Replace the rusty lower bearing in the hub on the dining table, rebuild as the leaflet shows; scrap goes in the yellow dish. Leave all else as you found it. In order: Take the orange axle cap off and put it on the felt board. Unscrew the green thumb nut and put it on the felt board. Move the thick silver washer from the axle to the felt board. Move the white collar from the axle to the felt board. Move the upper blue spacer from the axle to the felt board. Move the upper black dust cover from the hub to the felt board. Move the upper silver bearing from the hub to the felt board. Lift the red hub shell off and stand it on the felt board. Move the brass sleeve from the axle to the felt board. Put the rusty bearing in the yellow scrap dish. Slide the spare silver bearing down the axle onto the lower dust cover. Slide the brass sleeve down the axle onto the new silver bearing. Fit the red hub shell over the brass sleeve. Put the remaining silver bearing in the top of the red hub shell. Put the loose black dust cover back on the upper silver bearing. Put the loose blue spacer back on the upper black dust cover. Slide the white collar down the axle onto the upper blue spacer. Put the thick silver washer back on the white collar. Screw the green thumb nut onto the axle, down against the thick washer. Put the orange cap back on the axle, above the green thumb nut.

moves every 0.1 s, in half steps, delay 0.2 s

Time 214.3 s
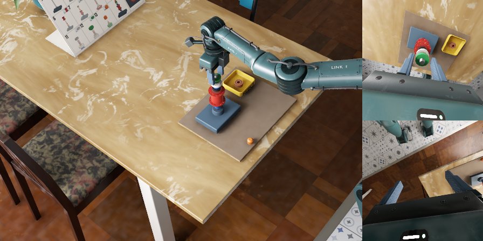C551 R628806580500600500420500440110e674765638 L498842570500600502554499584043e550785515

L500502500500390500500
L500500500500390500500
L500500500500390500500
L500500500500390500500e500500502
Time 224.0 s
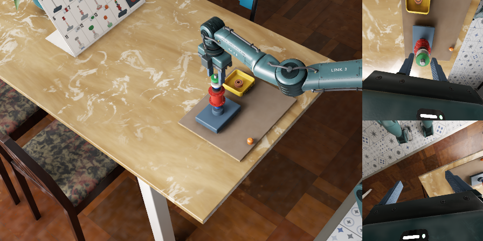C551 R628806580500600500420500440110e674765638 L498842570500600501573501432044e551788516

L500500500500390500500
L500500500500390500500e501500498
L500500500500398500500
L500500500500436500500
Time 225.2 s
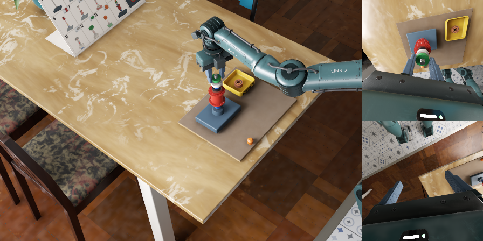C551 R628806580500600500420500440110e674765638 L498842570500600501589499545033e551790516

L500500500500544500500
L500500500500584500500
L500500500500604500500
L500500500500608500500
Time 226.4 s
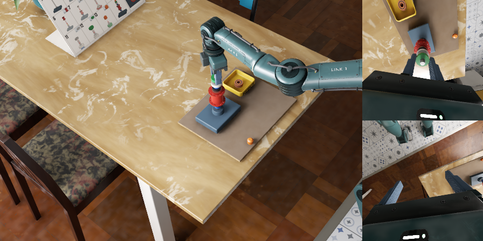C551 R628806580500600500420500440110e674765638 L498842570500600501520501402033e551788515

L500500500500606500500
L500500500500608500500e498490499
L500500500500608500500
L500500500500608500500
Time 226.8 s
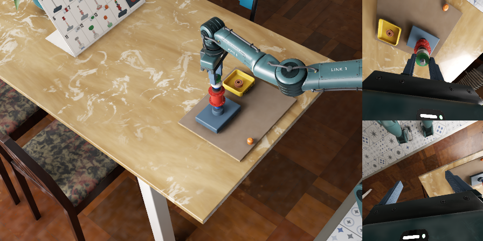C551 R628806580500600500420500440110e674765638 L498842570500600502443501418033e551788515

L500500500500610500500
L500500502500602500500
L500500502500564500500
L500500502500526500500
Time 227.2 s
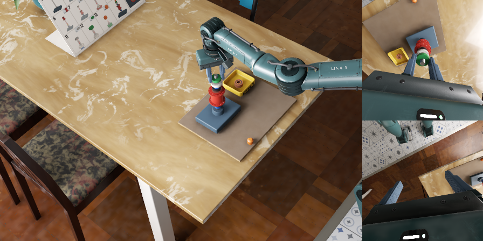C551 R628806580500600500420500440110e674765638 L498842570500600502401501483032e550787515

L500500500
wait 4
L500500500500504500512
hold
hold
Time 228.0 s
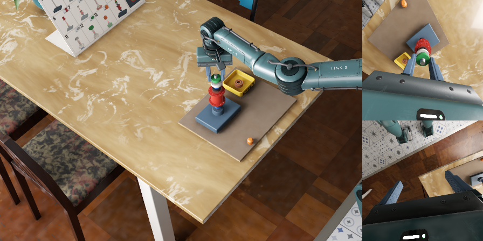C551 R628806580500600500420500440110e674765638 L498842570500600502400500501033e550787515

hold
L500492500
L500480500
L500466500
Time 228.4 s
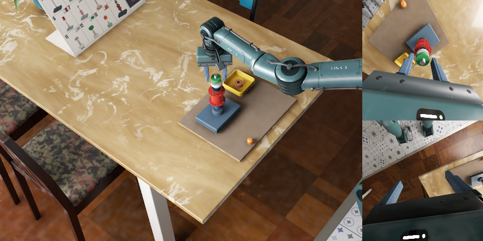C551 R628806580500600500420500440110e674765638 L498842570500600502400500503045e550787515

L500456500
L504458493500492500500
L514468482500480500500
L525480467500462500500e494494444
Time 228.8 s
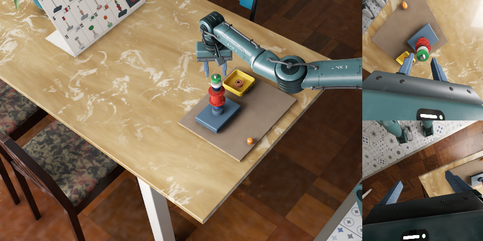C551 R628806580500600500420500440110e674765638 L498836570500600502400500503045e550784515

L538490453500444500500e495496425
L546498445500432500500
L549504440500426498500
L551514440500424498500
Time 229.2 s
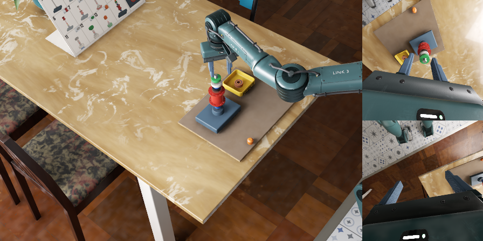C551 R628806580500600500420500440110e674765638 L503831564499600502403500476045e549783503

L551522440501422498500
L549540440502426500500
L546560445500432500500
L536580456500444498500
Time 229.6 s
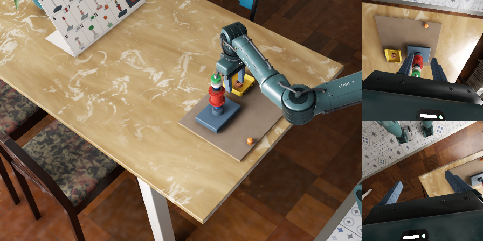C551 R628806580500600500420500440110e674765638 L514833551499600501431500427045e552783485

L525594469500460498500
L515602480500476498500
L508604490500486500500
L505604495500492500500e498522515
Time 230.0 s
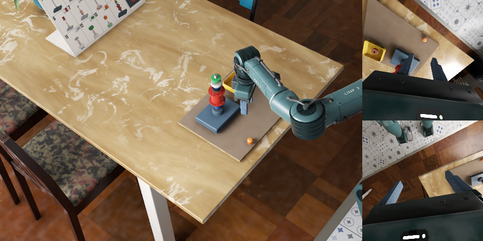C551 R628806580500600500420500440110e674765638 L521849541499600501467501406045e555783474

L503600495502496500500e497524519
L501586498e499532521
L501570498e501530518
L500546500
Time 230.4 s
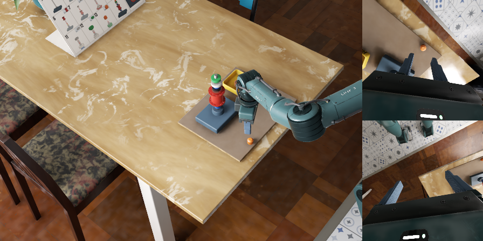C551 R628806580500600500420500440110e674765638 L522872540500600501474501403045e555789477

L500524500
L500510500
hold
hold
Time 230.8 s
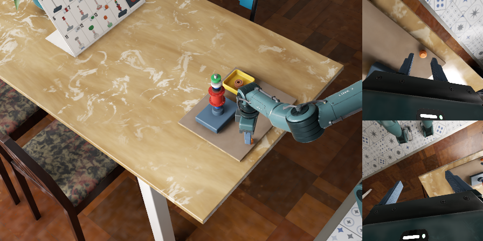C551 R628806580500600500420500440110e674765638 L523883539500600502474501403045e555793480

hold
L502508500
L503518497
L503526497
L500528500
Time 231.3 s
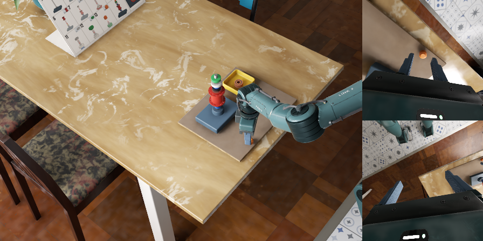C551 R628806580500600500420500440110e674765638 L523884539500600502474501403045e555794480

L500520500
L502510500
L500502500
hold
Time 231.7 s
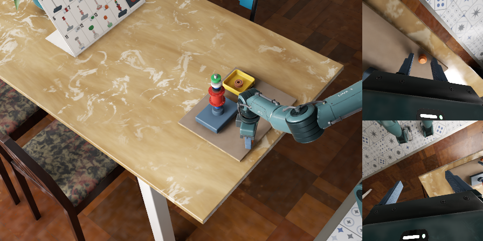C551 R628806580500600500420500440110e674765638 L523889539500600502474501403045e556796482

hold
L500500500500498500460
L500500500500498500460
L500500500500500500460
L500500500500500500467
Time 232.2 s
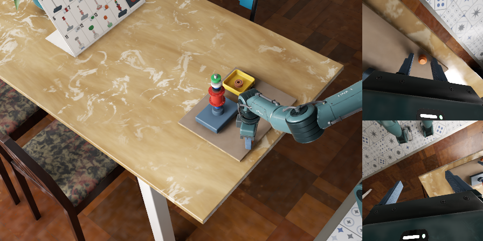C551 R628806580500600500420500440110e674765638 L523890539500600502475501403042e556796482

hold
hold
L500494500
L500482500
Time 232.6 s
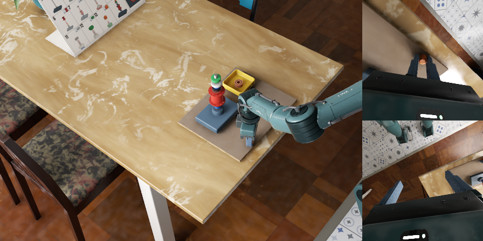C551 R628806580500600500420500440110e674765638 L523890539500600502475501403020e556796482

L500462500
L500444500
L499426502
L497412505
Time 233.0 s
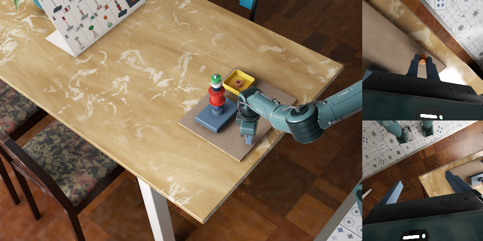C551 R628806580500600500420500440110e674765638 L523886539499600502475501403020e555794480

L495404505
L494402508
L489402513
L487406520
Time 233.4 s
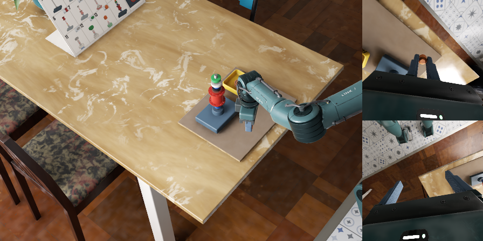C551 R628806580500600500420500440110e674765638 L523867540499600502475501403020e555787475

L480410526
L472414534
L464422544e482494550
L456432555
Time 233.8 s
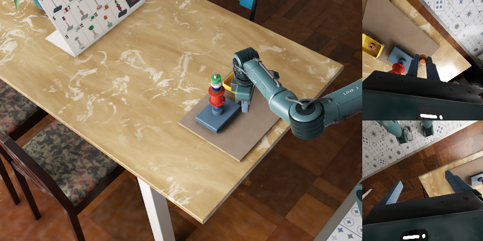C551 R628806580500600500420500440110e674765638 L520846543500600502475502403020e555784476

L450446562
L445462568
L445478568
L448490563
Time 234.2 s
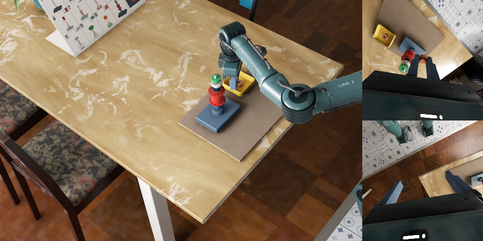C551 R628806580500600500420500440110e673765638 L511831555500600502475502403020e550783490

L459500550
L472504534
L482504519
hold
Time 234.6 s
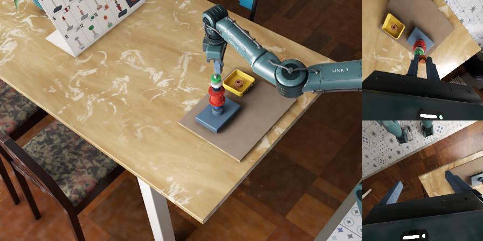C551 R628806580500600500420500440110e673765638 L500828568501600502475502403020e549782511

hold
hold
hold
hold
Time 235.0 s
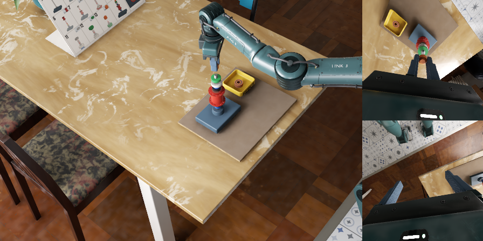C551 R628806580500600500420500440110e674765638 L498828570500600502475502403020e550782515

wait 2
L500514500
L500530500
L500532500
L500526500
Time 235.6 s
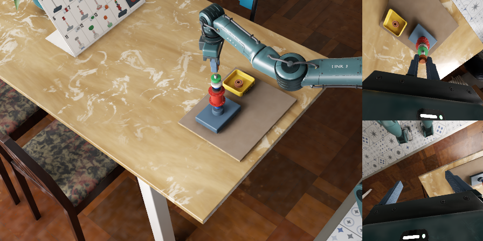C551 R628806580500600500420500440110e674765638 L498831570500600502475502403020e550782515

L500520500
L500516500
L500520500
L500524500
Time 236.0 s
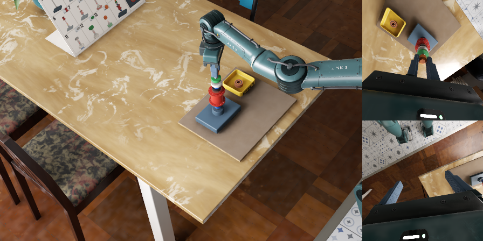C551 R628806580500600500420500440110e674765638 L498836570500600502475502403020e550785515

L500520500
hold
L500514500498500500500
hold
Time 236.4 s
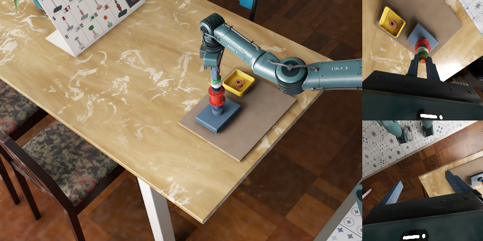C551 R628806580500600500420500440110e674765638 L498838570500600502475502403020e550786515

L500506500
L500500500
L500496502
hold
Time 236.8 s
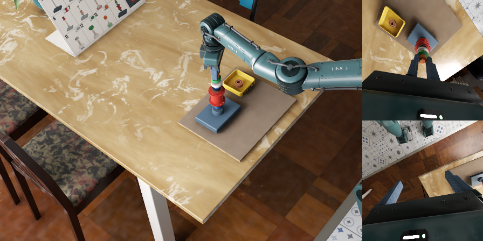C551 R628806580500600500420500440110e674765638 L498838570500600502475502403020e550786515

L500494502
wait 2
L500496500500500500540
L500498500500500500540
L502500500500500500540
L502500500500500500540
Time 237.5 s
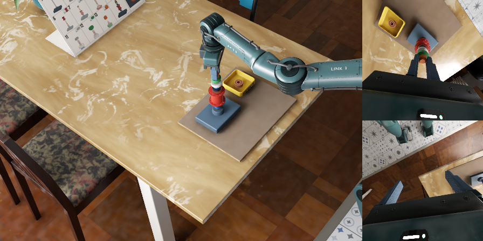C551 R628806580500600500420500440110e674765638 L498838570500600502475502403021e550786515

L500492498500500500540
L501478498500500500540e495484497
L506458499500500500540
L512442497500500500540
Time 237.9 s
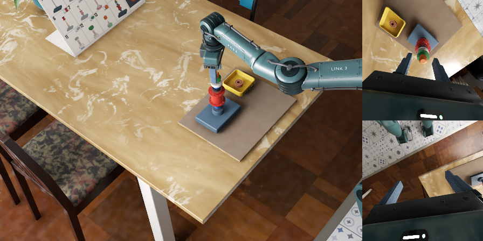C551 R628806580500600500420500440110e674765638 L498837570500600502475502403057e550786515

L525432492500500500535
L535426491
L541434490
L541452490
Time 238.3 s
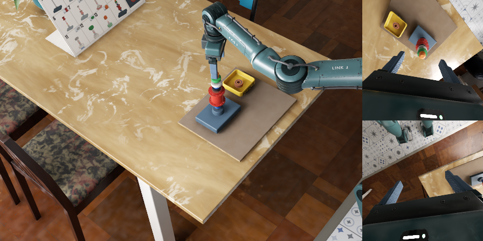C551 R628806580500600500420500440110e674765638 L501826569500600502475502403093e549781511

L531470490
L519482493
L510492498
hold
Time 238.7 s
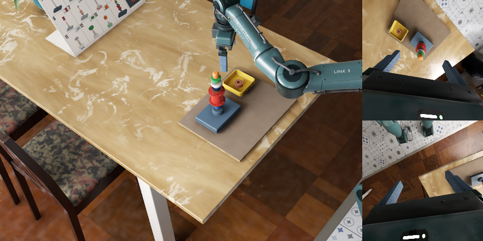C551 R628806580500600500420500440110e674765638 L509814567499600502475502403110e549779505

hold
hold
hold
hold
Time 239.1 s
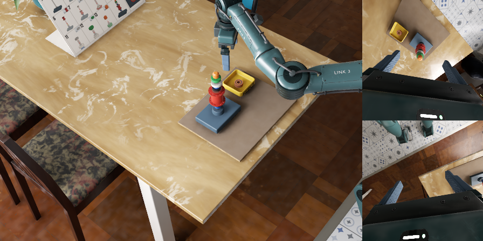C551 R628806580500600500420500440110e674765638 L510813567500600502475502403110e549778504

hold
hold
hold
hold
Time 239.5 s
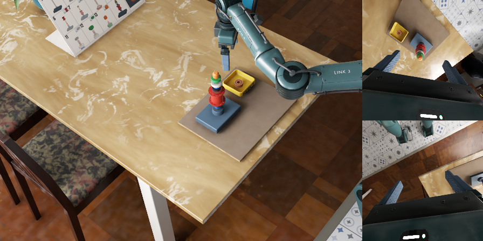C551 R628806580500600500420500440110e674765638 L510813567500600502475502403110e549778504

hold
hold
hold
hold
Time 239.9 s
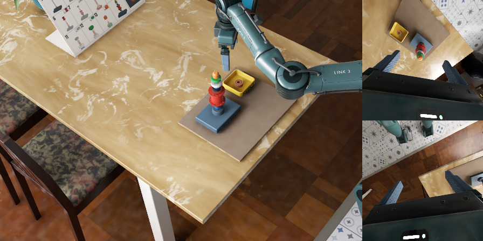C551 R628806580500600500420500440110e674765638 L510813567500600502475502403110e549778504

done
